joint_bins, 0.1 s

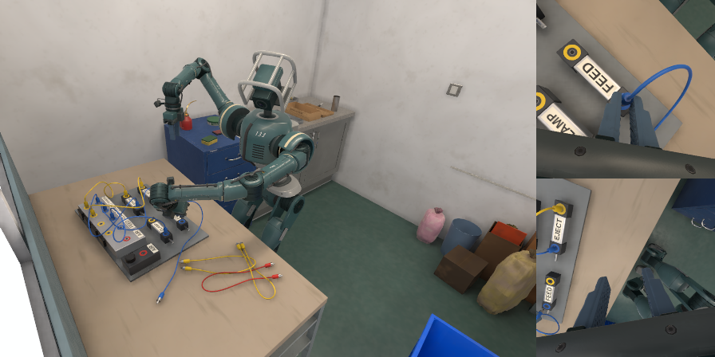R joints -12 137 29 115 -44 79 90, 363 -260 264, 2 1 -100, -78 -62 -2, 40. L joints 87 14 -88 46 119 -100 -107, 526 68 90, -45 -34 -83, -61 79 0, 12. Torso joints 370. Base. Camera 908 906 817, -61 -60 -52, -73 67 8

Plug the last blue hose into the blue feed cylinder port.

128 128 128 128 128 128 128 93 128 128 128 128 128 128 128 0 128 128 128 128
